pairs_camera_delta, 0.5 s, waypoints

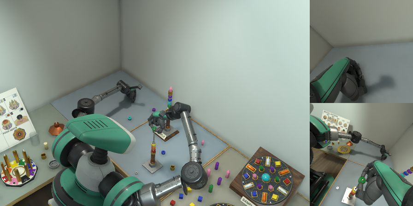R -5 137 1736, -28 84 45, -61 -52 59, 8, tips 18 30 106, 18 63 108, 6 44 67, -10 42 59, -21 40 54. L -139 -19 2354, 15 78 61, -14 63 -77, 5, tips 18 -32 107, 19 -61 108, 6 -43 74, -10 -40 66, -21 -39 59. Base. Camera 2257, 4 -77 -64

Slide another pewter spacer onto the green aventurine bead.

R: position x=-3 y=+47 z=+39 grip=-3 thumb thumb_x=+0 thumb_y=+2 thumb_z=-1 index index_x=+0 index_y=-3 index_z=-1 middle middle_x=+0 middle_y=+0 middle_z=+1 ring ring_x=+0 ring_y=+0 ring_z=+0 little little_x=+0 little_y=-1 little_z=+0 | L: position x=+0 y=+1 z=+1 rotation rx=+0.0 ry=+0.0 rz=+0.0 grip=-4 thumb thumb_x=+0 thumb_y=-2 thumb_z=-2 index index_x=+0 index_y=+3 index_z=-2 middle middle_x=+0 middle_y=+0 middle_z=-3 ring ring_x=+0 ring_y=+0 ring_z=-3 little little_x=+1 little_y=+0 little_z=-3 | base forward=+0 left=+0 turn_left=+0.0
